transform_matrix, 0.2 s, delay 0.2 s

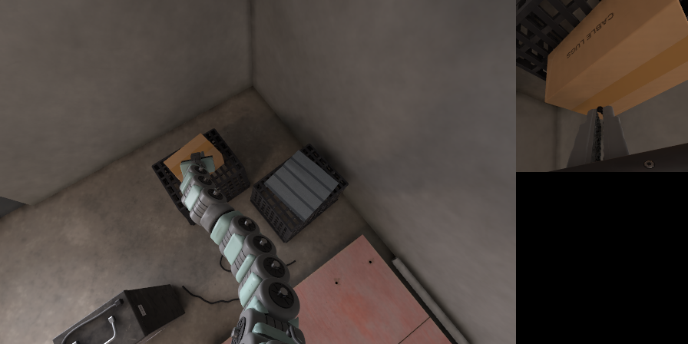R 754 -5 294, 68 -17 -72, 24 97 0, 6. Base. Head -26 69. Camera 270 -25 1207, 33 -16 -93, -43 -90 0
matrix: -0.696 0.243 0.676 0.754 0.174 0.970 -0.170 -0.005 -0.697 -0.001 -0.717 0.294; gripper: 0.006
base: 0.000 0.000 0.000
head: -0.449 1.198

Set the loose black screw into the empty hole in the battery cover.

matrix: -0.696 0.244 0.675 0.752 0.176 0.970 -0.170 -0.004 -0.696 0.001 -0.718 0.298
